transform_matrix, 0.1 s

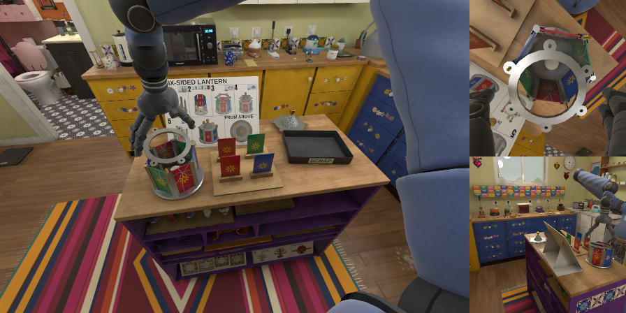R 658 117 191, 15 12 -98, -53 85 2, 152, tips 0 -99 172, 15 99 173, -15 98 174. Camera 138 -18 554, 72 -13 -68, -18 -98 0
matrix: -0.833 -0.532 0.150 0.658 -0.520 0.846 0.115 0.117 -0.188 0.018 -0.982 0.191; gripper: 0.152; thumb: 0.000 -0.099 0.172; index: 0.015 0.099 0.173; middle: -0.015 0.098 0.174

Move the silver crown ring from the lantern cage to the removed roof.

matrix: -0.845 -0.504 0.179 0.658 -0.490 0.864 0.115 0.118 -0.213 0.009 -0.977 0.179; thumb: 0.000 -0.093 0.176; index: 0.015 0.094 0.176; middle: -0.015 0.093 0.176
